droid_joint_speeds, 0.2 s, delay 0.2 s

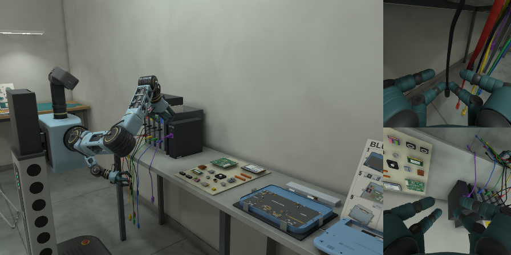R joints 140 80 -96 110 107 -96 -75, 433 -335 1016, 49 18 -85, -34 94 0, 36, tips 19 -26 111, 19 26 111, -19 18 131, -19 -18 131. L joints 60 51 -124 103 -81 -41 -126, 438 97 560, 69 -68 -27, -70 -71 0, 37, tips 19 27 111, 19 -26 111, -19 -8 128, -19 9 128. Torso joints 472. Base. Camera -317 -1495 1324, 60 77 -24, 79 -62 -1

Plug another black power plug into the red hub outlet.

[0.00, 0.00, 0.00, 0.00, 0.00, 0.00, 0.00, 0.67, 0.000, 0.000, 0.000, 0.000, 0.000, 0.000, 0.000, 0.000, 0.000, 0.000, 0.000, 0.000, 0.02, 0.12, -0.04, 0.10, -0.07, -0.01, 0.00, 0.67, 0.000, 0.000, 0.000, 0.000, 0.000, 0.000, 0.000, 0.000, 0.000, 0.000, 0.000, 0.000, 0.000, 0.000, 0.000, 0.00]
